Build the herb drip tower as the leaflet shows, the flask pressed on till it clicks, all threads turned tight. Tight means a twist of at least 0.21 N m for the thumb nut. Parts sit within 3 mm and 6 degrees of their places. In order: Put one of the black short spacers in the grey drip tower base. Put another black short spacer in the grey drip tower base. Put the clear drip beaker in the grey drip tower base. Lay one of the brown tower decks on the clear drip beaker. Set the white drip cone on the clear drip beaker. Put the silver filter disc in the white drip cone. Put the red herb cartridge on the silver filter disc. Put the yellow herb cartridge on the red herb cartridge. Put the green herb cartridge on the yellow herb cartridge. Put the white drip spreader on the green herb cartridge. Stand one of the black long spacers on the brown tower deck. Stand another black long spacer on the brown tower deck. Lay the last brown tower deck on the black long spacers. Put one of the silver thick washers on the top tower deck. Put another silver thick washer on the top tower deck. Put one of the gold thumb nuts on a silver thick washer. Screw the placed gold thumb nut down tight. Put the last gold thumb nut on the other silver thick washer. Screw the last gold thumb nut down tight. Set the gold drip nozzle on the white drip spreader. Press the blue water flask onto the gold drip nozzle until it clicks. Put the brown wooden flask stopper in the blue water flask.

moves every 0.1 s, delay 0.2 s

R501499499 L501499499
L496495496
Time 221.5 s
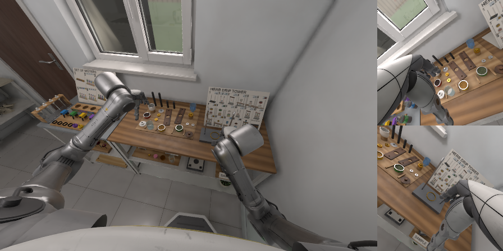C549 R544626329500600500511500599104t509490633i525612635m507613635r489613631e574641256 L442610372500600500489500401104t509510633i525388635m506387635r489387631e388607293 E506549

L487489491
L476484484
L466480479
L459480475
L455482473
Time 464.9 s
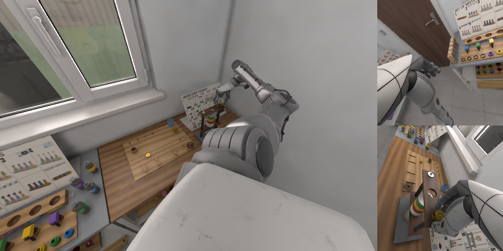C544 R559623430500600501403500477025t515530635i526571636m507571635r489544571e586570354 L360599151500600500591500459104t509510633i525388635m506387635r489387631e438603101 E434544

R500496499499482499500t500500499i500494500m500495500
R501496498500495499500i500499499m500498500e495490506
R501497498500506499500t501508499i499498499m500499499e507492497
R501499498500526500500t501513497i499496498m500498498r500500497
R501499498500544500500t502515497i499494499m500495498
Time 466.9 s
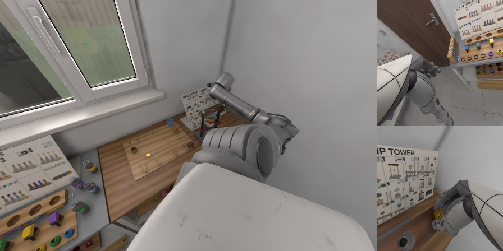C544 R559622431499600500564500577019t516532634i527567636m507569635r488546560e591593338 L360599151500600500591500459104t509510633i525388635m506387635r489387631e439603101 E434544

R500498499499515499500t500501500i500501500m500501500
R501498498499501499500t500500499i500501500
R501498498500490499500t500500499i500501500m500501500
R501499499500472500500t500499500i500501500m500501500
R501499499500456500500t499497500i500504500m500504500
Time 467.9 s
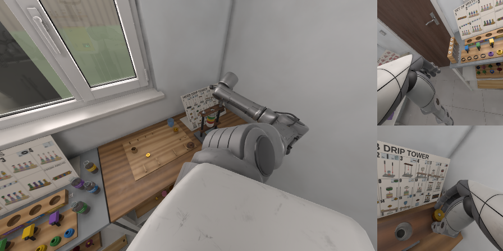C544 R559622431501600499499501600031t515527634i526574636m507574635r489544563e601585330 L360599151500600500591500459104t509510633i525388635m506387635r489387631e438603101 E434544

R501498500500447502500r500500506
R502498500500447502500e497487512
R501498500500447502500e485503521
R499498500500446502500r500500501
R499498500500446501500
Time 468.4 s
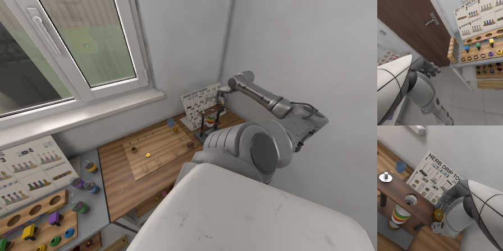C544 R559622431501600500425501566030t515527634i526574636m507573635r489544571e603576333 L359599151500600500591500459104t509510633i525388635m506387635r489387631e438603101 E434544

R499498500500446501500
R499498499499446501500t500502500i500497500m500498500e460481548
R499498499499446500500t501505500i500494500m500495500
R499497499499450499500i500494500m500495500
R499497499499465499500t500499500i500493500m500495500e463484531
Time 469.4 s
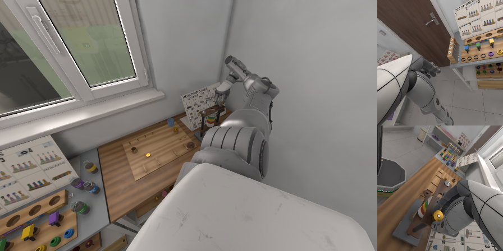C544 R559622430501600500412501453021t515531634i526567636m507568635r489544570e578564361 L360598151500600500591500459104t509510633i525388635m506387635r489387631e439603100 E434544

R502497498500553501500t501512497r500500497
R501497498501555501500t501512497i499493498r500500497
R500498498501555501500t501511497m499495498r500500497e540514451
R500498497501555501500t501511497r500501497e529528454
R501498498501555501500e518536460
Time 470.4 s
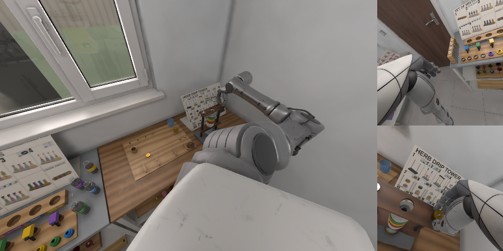C544 R559622431500600499474501596019t516533634i527568636m506568635r489545561e603583328 L360599151500600500591500459104t509510633i525388635m506387635r489387631e438603101 E434544

R500498499501555500500t500509497
R500498499501555499500t500509497i498491497e472511529
R500498499500555499500t500510498
R500497498500550499500t500510498i498492498e465507534
R500497498500532499500t500511498m500495498
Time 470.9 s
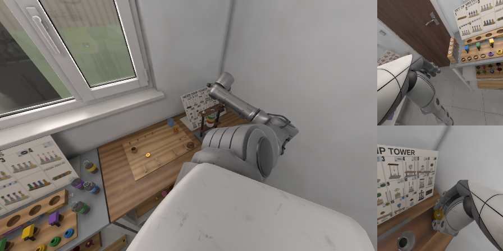C544 R559623431499600500564500577019t515532634i526567636m506567635r489546560e591593338 L360599151500600500591500459104t509510633i525388635m506387635r489387631e438603101 E434544

Rt500510497
Rt500510497
Rt500511497
R500498498500501500500t500507498i499494498m500496498
R500498498500503500500t500502500i500498500m500499500
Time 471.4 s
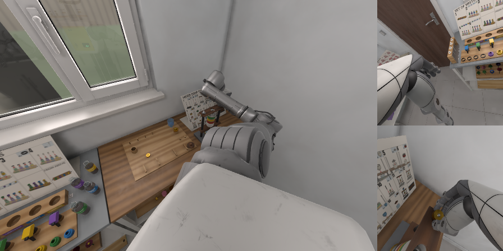C544 R559622431500600500583500556019t515532634i526567636m506567635r489546560e585595343 L360599151500600500591500459104t509510633i525388635m506387635r489387631e439603101 E434544

R500498499500503500500t500499500i500501500m500501500
R500498499500498500500
R500498498500490500500t500499500i499501500
R501498498500472500500t500499500m500501500
R501499499500456500500t499496500i500503500m500503500e534486472
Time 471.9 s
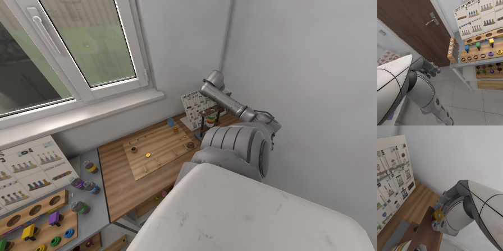C544 R559622431500600500581500559023t515531634i527570636m506569636r489546560e585594343 L360599151500600500591500459104t509510633i525388635m506387635r489387631e439603101 E434544

R501499499500448501500i500506499m500505499r500499503
R501498498500447501500i500504499r500499506
R501498499501447501500t500501500m500502500r500499506
R501499499501447502500t500501500r500499506
R501499500501447502500i500499500r500499505
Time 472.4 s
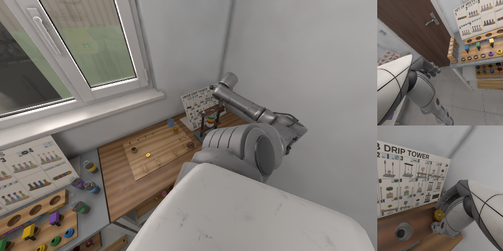C544 R559622431502600499508501600031t515527634i526574636m506574635r489545566e600586330 L360599151500600500591500459104t509510633i525388635m506387635r489387631e438603101 E434544

R502498500501446502500
R502498500500447502500r500499502e498485512
R501498500500447501500e486499522
R499499500500447501500
R499498500500446501500
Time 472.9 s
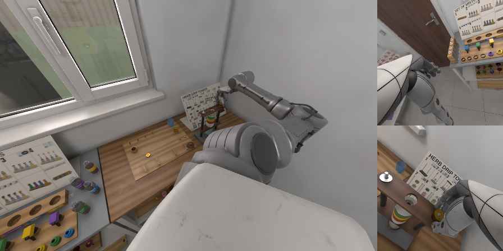C544 R559622431501600500425501566030t515528634i526573636m506574635r489543571e603577333 L360599151500600500591500459104t509510633i525388635m506387635r489387631e438603101 E434544

R499498500499446501500
R499498499499446501500t500502500i500497500m501498500
R499498499499447500500t501505500i500494500m501495500e455477549
R499497499499451500500t501505500m500495500
R500496499499465500500t500500499i499494500m500495500
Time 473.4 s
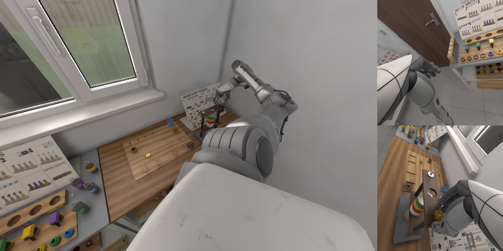C544 R559623430500600501405500469024t515530635i526569636m507571635r489543572e586570354 L360599151500600500591500459104t509510633i525388635m506387635r489387631e438603101 E434544

R500496498499481499500t500499500m500495500e479489517
R501497498499495499500i500499500m500495500e493491506
R502497498499506499500m500497500
R501499498500526500500t500505499i499495499m500498499r500500499e528500481
R501500498500544500500t501510498i499492498m500496498r500500497
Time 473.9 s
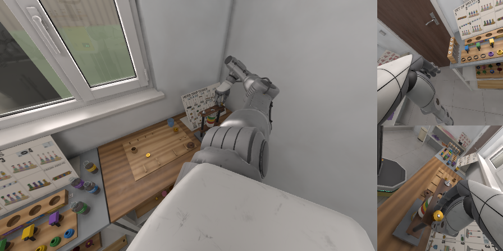C544 R559622430500600500414500450023t515528635i526568636m507567636r489543572e577565361 L360599151500600500591500459104t509510633i525388635m506387635r489387631e439603101 E434544

R502499498500554500500t501513497i499492498m499495498r500500497e552510452
R503498498500556501500t501512497m499495498r500500497
R502498497501555501500t501512497r500500497e540516451
R501498497501555501500t501511497r500500497e529529453
R501498497502555501500t500510497i498492497r500500497e519537458
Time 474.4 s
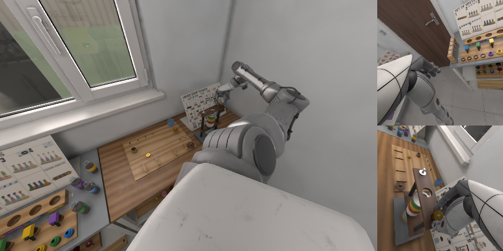C544 R559622431502600499409502542019t515531634i526567636m506566636r489543567e599569341 L360599151500600500591500459104t509510633i525388635m506387635r489387631e438603101 E434544

R500498497502555501500t500510497r500501497e511532468
R500498497501555501500t500510497r500501497
R500498497501555500500t500509497r500501497e495526490
R499498497501555500500t500509497r500501498
R499498498501555500500t500509498i499490497
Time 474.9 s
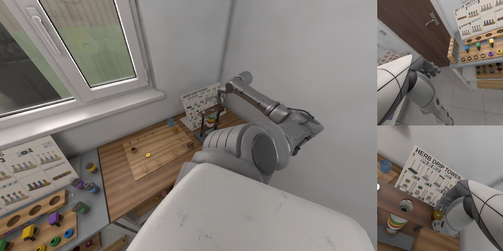C544 R559622431500600499473501596019t515532634i526568636m506566636r489544562e603584328 L359599151500600500591500459104t509510633i525388635m506387635r489387631e438603101 E434544

R499498498501555500500t499509498m500494497r499502499
R500498498500556499500t499509498e473511529
R499498498500556499500t499509498
R499497498500551499500t499506498i498494498m500496498
R499497498500534499500t500502500i499498500m500499500e474505524
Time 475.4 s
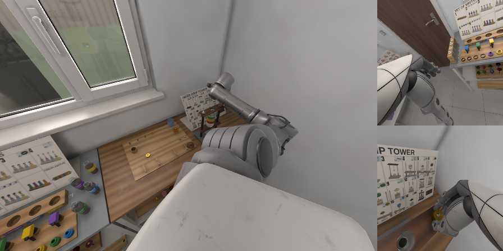C544 R559623431499600500564501576019t515531634i527567636m506566635r488547560e590593338 L360599151500600500591500459104t509510633i525388635m506387635r489387631e438603101 E434544

R499497499499515499500t500499500i500501500m500501500
R500497498500501499500m500501500
R501498498500490499500i500501500m500501500
R501499499500472500500t500499500
R500499499500456500500t499497500i500503500m500503500
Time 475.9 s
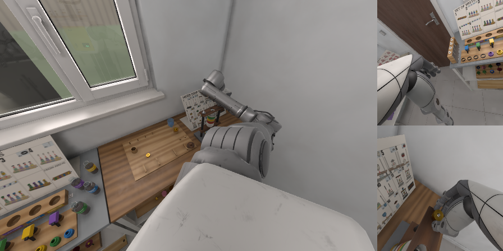C544 R559622430500600500581500559023t515530634i527570636m506568636r488547560e585594343 L360599151500600500591500459104t509510633i525388635m506387635r489387631e439603101 E434544

R501499498500448501500i500504499m500504499e536484468
R501498499500447501500i500503499
R501498499501447501500t500501500m500502500r500499501
R501499499501447502500t500501500i500502500m500502500r501498505
R501499499501446502500i499501500r501499506
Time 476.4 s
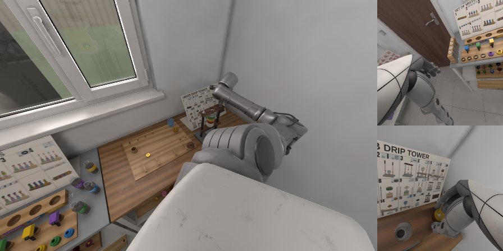C544 R559622431502600499499501600029t515528634i527573635m506573635r489546561e600586330 L360599151500600500591500459104t509510633i525388635m506387635r489387631e438603101 E434544

R501498500500447502500r500499506
R502497500500448502500r500499505e498486511
R501498500500447502500i500499500r500499504e485502522
R499499500500446502500t500499500r500499503
R499498501500446501500
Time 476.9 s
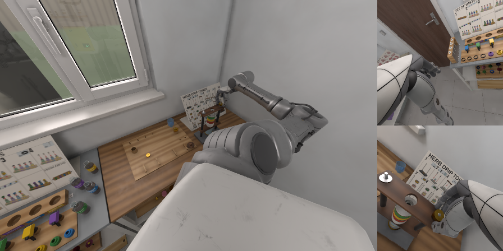C544 R559622430501600500425501566030t515528634i526574635m506574635r489544570e603577333 L360599151500600500591500459104t509510633i525388635m506387635r489387631e438603101 E434544

R499498500500446501500
R499498499499446501500t500501500i500498500m500499500e460481548
R499498499499447500500t501504500i500495500m500496500
R500497499499450499500i500495500
R500496499499465499500t501504500i500495500m500496500e463484531
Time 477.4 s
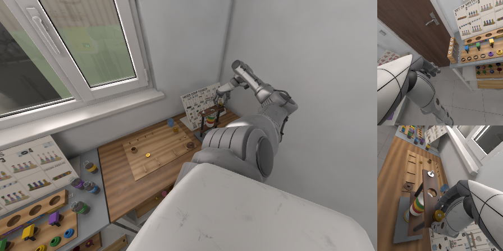C544 R559623431500600501403500477027t515529634i526571636m506573635r489543571e586571354 L360599151500600500591500459104t509510633i525388635m506387635r489387631e438603101 E434544

R500496499499482500500t500499500i500495500m500496500e479485518
R501497498499495500500i500499500m500496500e493489506
R501497497500506499500m500496500
R501499498500526499500m500496500
R501500498500544500500t500504499i499496499m500499499
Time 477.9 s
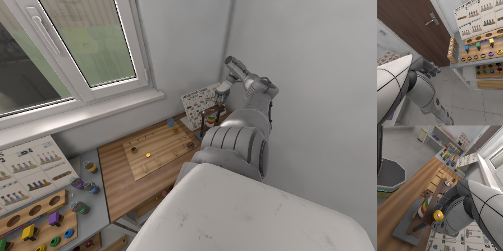C544 R559622430500600500414500450023t515528634i526568636m506567635r489543571e578565361 L360599151500600500591500459104t509510633i525388635m506387635r489387631e439603101 E434544

R502499498500553501500t501510498i499494498m500498498r500501498
R502498498501555501500t501513497i499493498m500496498r500500497
R501498498501556501500t501511498m500494498r500500497e540514452
R501498499501556501500t500510498r500500497e532518453
R502498499501555501500t500509498m500493497r500500497
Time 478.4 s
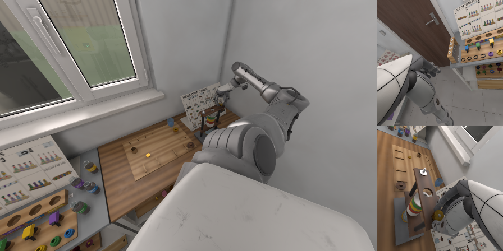C544 R559623431501600499410502543020t515531634i526566635m507568635r489544568e599569341 L360599151500600500591500459104t509510633i525388635m506387635r489387631e438603101 E434544

R501498498502555501500t500509497r500500497
R501498498502555500500t500509498r500501497
R500498498502555500500t500509498r500501497e500523488
R500498498502555500500t500509498r500501497
R500498498502555500500t500509498
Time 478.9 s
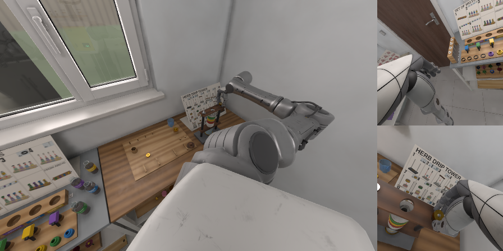C544 R559623431501600499474502597020t515531634i526566636m507568635r489545563e606575328 L360599151500600500591500459104t509510633i525388635m506387635r489387631e438603101 E434544

R500498498501555500500t500508498m499492497r500501498
R500498498500555500500t500508498
R500498498500555499500t500508498r500501499e466514535
R501498498500551499500t500508498
R500497498500532498500t500508498
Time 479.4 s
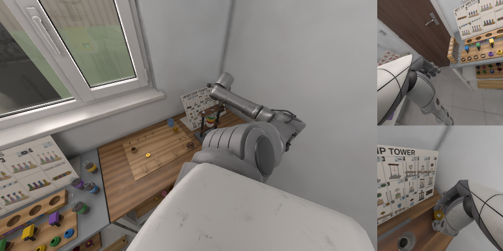C544 R559623431499600500564501577019t515532634i526566636m506568635r489546560e594587338 L360599151500600500591500459104t509510633i525388635m506387635r489387631e438603101 E434544

Rt500509498
Rt500509498
Rt500509498
R500497498500501500500t500506498i499495498m500495498
R500497498500503500500t500502500i500499500m500499500
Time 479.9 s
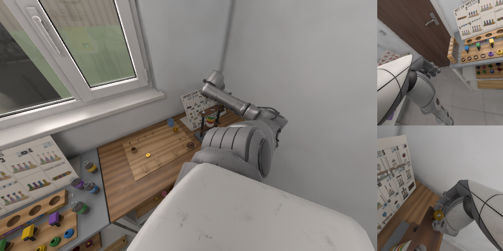C544 R559623431500600500583500556019t515531634i526566636m506568635r489546560e588589344 L360599151500600500591500459104t509510633i525388635m506387635r489387631e438603101 E434544

Rt500499500i500501500m500501500
R500498498500498500500
R501498498500490500500t500499500
R501499498500473501500t500498500i500501500m500500499e523490482
R501499499500457501500t499496500i500503500m500503500
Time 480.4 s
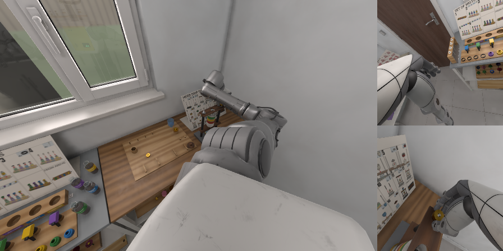C544 R559622431500600500578500562023t515530634i526569636m506570636r489546560e589589343 L360599151500600500591500459104t509510633i525388635m506387635r489387631e439603101 E434544

R501498498500448501500i500503500m500504500
R501498498501446501500t500499500r500500501e530483469
R501498499501446501500t500501500i499503500r500498504e524485473
R501498499501447501500r500499505e515493480
R501499500501447502500r500499506e506502489
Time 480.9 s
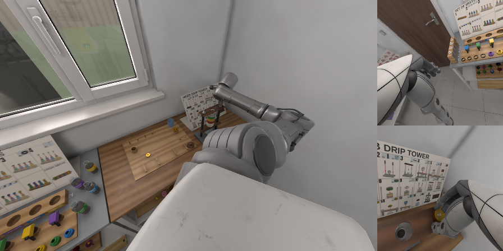C544 R559623431501600499508501600030t515527634i526572636m506574635r489545562e603581331 L360599151500600500591500459104t509510633i525388635m506387635r489387631e438603101 E434544

R501499500501447502500r500499506e501496502
R501499500500447502500m501500500r500499505
R501498500500447501500
R500498500500447501500e481491532
R499498500500446501500r500500501
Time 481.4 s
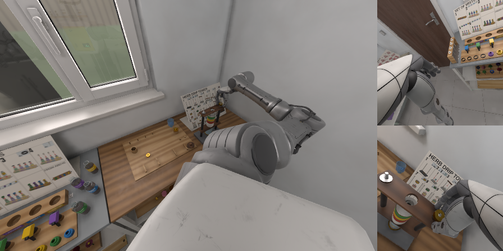C544 R559623430501600500425501566030t515528634i525574636m507574635r489544570e603576333 L359599151500600500591500459104t509510633i525388635m506387635r489387631e438603101 E434544

R499498500499446501500
R499498500499446501500t500502500i500496500m500497500e460479549
R499498499499446500500t501505500i500493500m500495500
R500497499499450500500i500493500m500494500
R500496499499465500500t500499500i500493500m500494500e462486531
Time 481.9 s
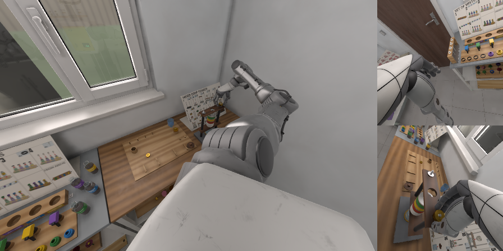C544 R559623430500600501403500477025t515529634i526570636m507571636r489544571e586570354 L360599151500600500591500459104t509510633i525388635m506387635r489387631e438603101 E434544

R500496499499482500500t500501500i500497499m500499500e479486517
R501497498499495499500t501506499i499496499m500499499r500500499e494490504
R502497498500506499500t501511498i499495498m499497498r500500497
R501499498500526499500t501510497e528500481
R500499498500544500500t501509497r500500497
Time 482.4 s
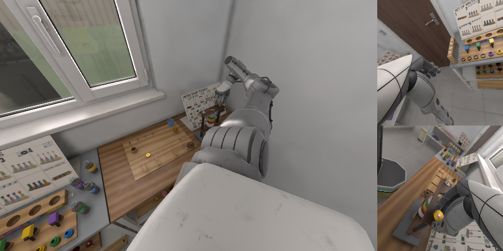C544 R559622430500600500412501453020t515531634i526567636m507568635r489544569e578564361 L360598151500600500591500459104t509510633i525388635m506387635r489387631e439603101 E434544

R501498498500553501500t501510497i499494498r500500497e551510453
R502497498501555501500t501511497m500497499r500500497
R501498498501555501500t501512497r500500497e540516451
R500498497501555501500t501511497i498493498m500496498r500501497e529529454
R500498498502555501500t500510498r500501497e518537460
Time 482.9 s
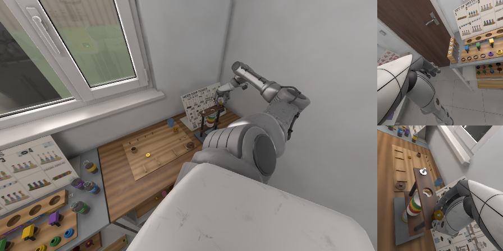C544 R559623431502600499406502533019t515532634i526567636m506568635r489544565e599568341 L359598151500600500591500459104t509510633i525388635m506387635r489387631e438603101 E434544

R500498498502555501500t500510498r500501497
R500498498502555500500t500510498e505525478
R500498498501555500500t500510498r500501498
R500498499501555500500t500509497m500494498r500502499
R500498499501555500500t500509497
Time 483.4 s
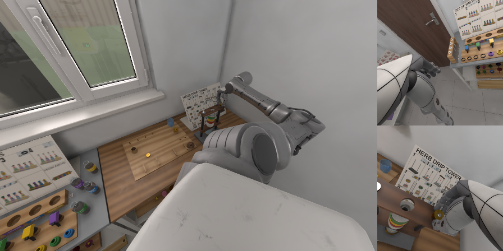C544 R559622431500600499473501596019t516533634i526568636m506569635r489545561e603583328 L360598151500600500591500459104t509510633i525388635m506387635r489387631e438603101 E434544

R500498499501556499500t500509497
R501498499501556499500t500509498e471513529
R501498499500555499500t500509498
R501498499500550499500t500510497
R501499498500532498500t500510497e476506522
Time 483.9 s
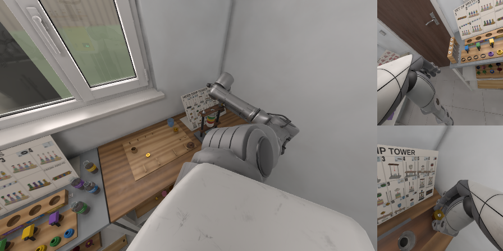C544 R559623431499600500564501577020t515532634i526567636m506568635r489547560e591593338 L360599151500600500591500459104t509510633i525388635m506387635r489387631e439603101 E434544

R501498497499513498500t500510497
R502498497499503499500t499510497i499495498
Rt499510497
R501498497500501500500t500507498i499496499m500495498
R501498497500503500500t500502500i499499500m500499500
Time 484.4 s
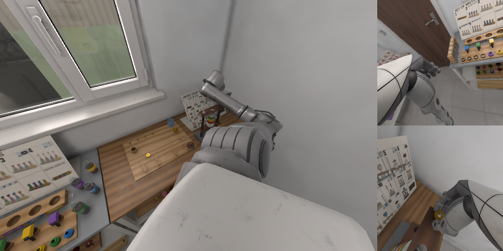C544 R559623431500600500583500556019t516532634i526566635m506569635r489547560e585594344 L360599151500600500591500459104t509510633i525388635m506387635r489387631e439603101 E434544

Rt500499500i499500500m500501500
R501498497500499500500i499500500
R501499497500490500500t500499500i499500500m500501500
R502499498500472500500t500499500i500500499
R502499498500456500500t499497500i500502499m500503499e534487471
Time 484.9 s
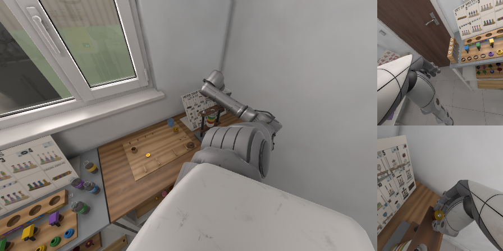C544 R559622430500600500581500559022t515531634i526568636m506571636r489547560e586594343 L360599151500600500591500459104t509510633i525388635m506387635r489387631e439603101 E434544

R502499498500447500500i500503500
R501498498500445501500t500498500m500502500
R500499499501444501500t500500499
R500499499501445502500t500501500i500499500
R501498500501445502500i500500499r500499502
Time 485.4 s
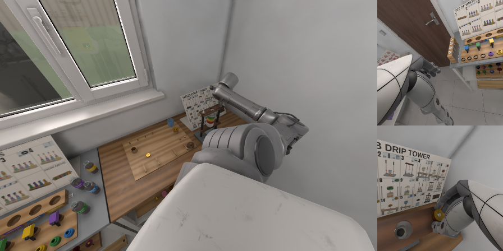C544 R559623431501600499506501600028t515528633i526571636m506574635r489547560e601586330 L360599151500600500591500459104t509510633i525388635m506387635r489387631e438603101 E434544

R502497500501445502500t500500501i500503500r500498505
R502498500501445501500r500499506e496486515
R501498500500445501500t500499500r500499506e483502525
R499498500500445502500i499500500r500499505
R498497500500449502500r500498504
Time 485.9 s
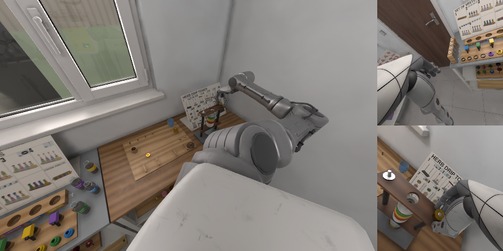C544 R559623430502600500416501554030t515528634i526574636m506574635r489545568e602576334 L359598151500600500591500459104t509510633i525388635m506387635r489387631e438603101 E434544

R498497500500468502500
hold
R501498498499498500500
Rt500501501i500497500m500498500
Rt501504501i500494500m500495500
